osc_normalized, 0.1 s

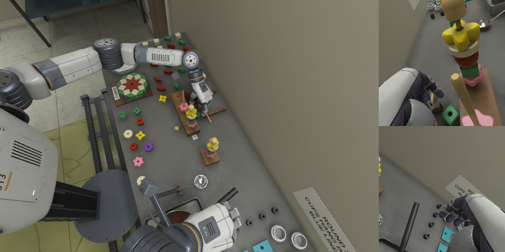R 575 -200 278, 0 0 -100, 98 20 0, 70, tips 15 5 124, 21 89 126, 4 90 126, -12 90 121, -28 92 108. L 643 237 55, -22 -15 -96, -56 83 0, 33, tips 15 -14 124, 15 -80 125, 6 -44 74, -10 -41 66, -22 -40 58. Camera 536 -194 773, 7 44 -89, 98 -18 -1

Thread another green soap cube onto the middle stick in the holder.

[0.000, 0.000, 0.000, 0.000, 0.000, 0.000, -0.46, 0.000, 0.000, 0.000, 0.000, 0.000, 0.000, 0.000, 0.000, 0.000, 0.000, 0.000, 0.000, 0.000, 0.000, 0.000, 0.000, -0.003, 0.000, 0.003, -0.004, -0.004, 0.32, 0.000, 0.000, 0.000, 0.000, 0.000, 0.000, 0.000, 0.000, 0.000, 0.000, 0.000, 0.000, -0.001, 0.007, 0.004]
